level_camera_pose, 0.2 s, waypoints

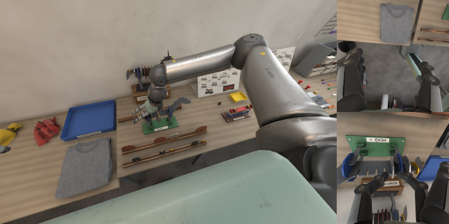R -94 541 398, -22 94 25, -91 -10 -41, 18, tips 0 -19 145, 23 100 132, 0 17 146, -23 100 132. L -506 293 77, 0 100 0, 96 0 28, 126, tips 0 76 145, 23 -74 147, 0 -74 147, -23 -74 147. Base. Head -16 53. Camera 753, 0 80 60, 100 0 0
R476635349478594525409490459018t500500500i500500500m500500500r500500500 L373573269500600500596500528126t500500500i500500500m500500500r500500500 B500500500 E500500

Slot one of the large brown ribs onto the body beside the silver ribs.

R479638345473595518422489439018i500502499r500502498 L374573269500600500596500528126 E501500
